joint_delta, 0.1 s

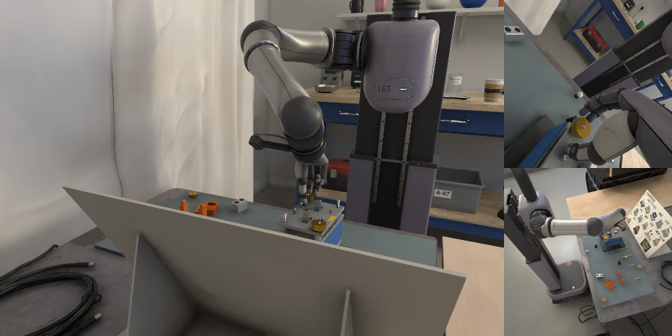R joints 97 28 58 79 129 91 41, 436 -109 866, 0 -1 -100, -100 1 0, 38, tips 10 12 104, 20 62 106, 5 63 105, -8 34 55. Torso joints 775. Base. Camera 1099 101 1146, -85 -43 -31, -45 89 0

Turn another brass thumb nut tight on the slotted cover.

R500503499504499499500496t503504500i500500500m500500500r500500499 B500500500
